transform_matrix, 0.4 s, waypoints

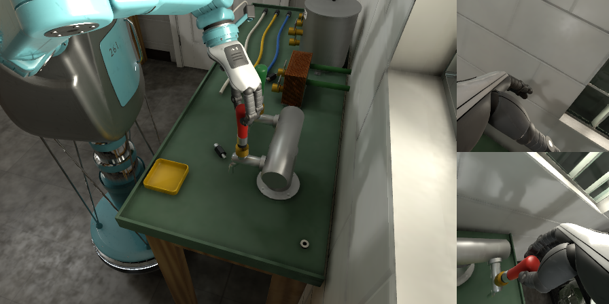R 457 -263 296, -1 0 -100, 49 -87 0, 21, tips 16 29 124, 24 65 125, 7 64 125. L 486 -3 551, 36 -86 -35, -92 -38 -1, 96, tips 15 12 123, 21 -106 124, 4 -106 125. Base. Camera 453 -746 704, -4 68 -74, 100 4 -2
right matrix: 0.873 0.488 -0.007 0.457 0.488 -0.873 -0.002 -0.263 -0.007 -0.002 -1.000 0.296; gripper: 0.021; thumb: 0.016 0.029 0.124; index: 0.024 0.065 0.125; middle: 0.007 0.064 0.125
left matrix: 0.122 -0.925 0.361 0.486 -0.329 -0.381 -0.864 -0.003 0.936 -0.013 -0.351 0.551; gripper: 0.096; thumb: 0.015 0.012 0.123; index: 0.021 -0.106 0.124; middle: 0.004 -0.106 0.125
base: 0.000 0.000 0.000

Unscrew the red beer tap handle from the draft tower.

right matrix: 0.123 0.992 -0.004 0.458 0.992 -0.123 0.001 -0.263 0.001 -0.004 -1.000 0.297; gripper: 0.006; thumb: 0.017 0.053 0.115; index: 0.022 0.053 0.121; middle: 0.006 0.052 0.119
left matrix: 0.123 -0.924 0.361 0.486 -0.329 -0.381 -0.864 -0.003 0.936 -0.013 -0.351 0.551
